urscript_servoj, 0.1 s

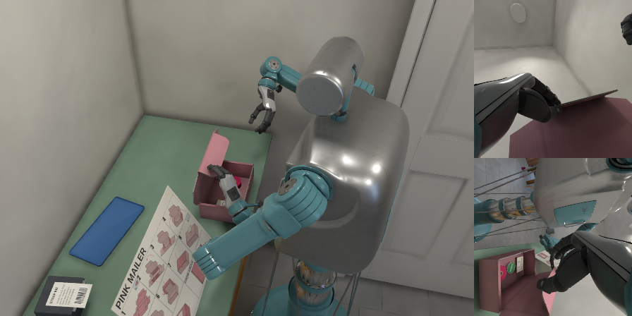R joints 19 44 -1 107 110 -102 -112, 360 -243 1068, 32 55 -77, -72 67 18, 60, tips 15 9 124, 21 84 125, 4 84 125. L joints 45 24 -110 96 -90 -87 130, 404 -5 1025, 87 -48 -11, -16 -6 -99, 4, tips 16 -41 123, 21 -56 126, 3 -64 129. Torso joints 404. Base. Camera -115 931 2085, 31 -66 -68, -90 -43 1
servoj([0.3250, 0.7703, -0.0089, 1.8602, 1.9252, -1.7779, -1.9467]) # right
rq_move(97) # right
set_thumb([0.015, 0.009, 0.124]) # right
set_index([0.021, 0.084, 0.125]) # right
set_middle([0.004, 0.084, 0.125]) # right
servoj([0.7892, 0.4129, -1.9150, 1.6758, -1.5654, -1.5271, 2.2681]) # left
rq_move(245) # left
set_thumb([0.016, -0.041, 0.123]) # left
set_index([0.021, -0.056, 0.126]) # left
set_middle([0.003, -0.064, 0.129]) # left
set_torso([0.404])
set_base([0.000, 0.000, 0.0000])

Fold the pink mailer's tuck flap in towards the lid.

servoj([0.3260, 0.7706, -0.0087, 1.8590, 1.9262, -1.7787, -1.9469]) # right
rq_move(96) # right
servoj([0.7903, 0.4323, -1.9055, 1.7329, -1.5024, -1.4880, 2.2565]) # left
rq_move(244) # left
set_thumb([0.016, -0.039, 0.123]) # left
set_middle([0.003, -0.063, 0.128]) # left
set_base([0.000, 0.000, -0.0001])
